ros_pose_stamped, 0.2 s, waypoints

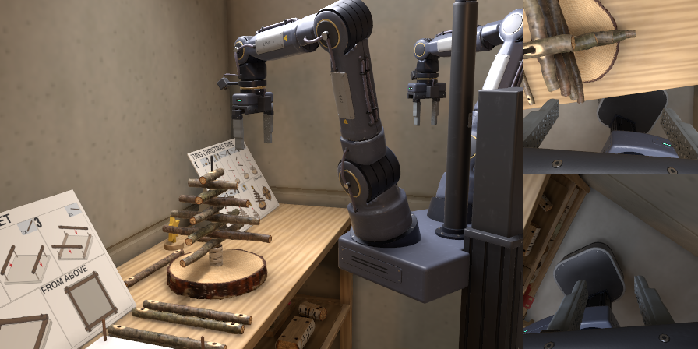R 332 -332 341, 0 0 -100, -34 -94 0, 50. L 331 329 342, 0 0 -100, 34 -94 0, 110. Base. Camera -799 1090 535, 81 -56 -20, -57 -82 -2
right_pose: {position: {x: 0.3322, y: -0.3318, z: 0.3405}, orientation: {x: -0.985, y: 0.173, z: 0.000, w: 0.001}}
right_gripper: {position: 0.0501}
left_pose: {position: {x: 0.3314, y: 0.3287, z: 0.3424}, orientation: {x: -0.985, y: -0.172, z: 0.001, w: 0.001}}
left_gripper: {position: 0.1100}
base: {forward: 0.0000, left: 0.0000, turn_left: 0.000}

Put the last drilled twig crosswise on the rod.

right_pose: {position: {x: 0.3321, y: -0.3321, z: 0.3405}, orientation: {x: -0.985, y: 0.173, z: 0.000, w: 0.000}}
left_pose: {position: {x: 0.3312, y: 0.3284, z: 0.3425}, orientation: {x: -0.985, y: -0.172, z: 0.000, w: 0.000}}
base: {forward: 0.0017, left: -0.0060, turn_left: -0.037}
